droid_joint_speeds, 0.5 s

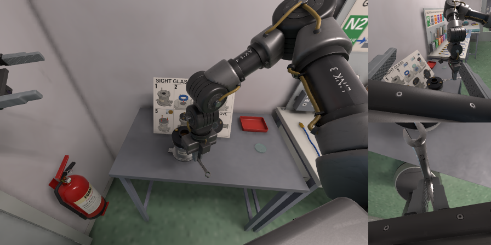R joints 116 23 -127 126 -56 5 1, 427 -188 147, 0 0 -100, 11 -99 0, 12. L joints 65 41 -23 92 -63 41 -131, 555 180 476, 0 -100 4, -94 -1 -34, 110. Torso joints 754. Base. Camera 129 -28 635, 69 -25 -68, -34 -94 0

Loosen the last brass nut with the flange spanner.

[0.12, 0.35, 0.03, -0.29, -0.23, 0.27, -0.94, 1.00, 0.00, 0.00, -0.01, -0.01, 0.00, 0.00, -0.01, 0.00, 0.001, 0.000, 0.000, 0.000]
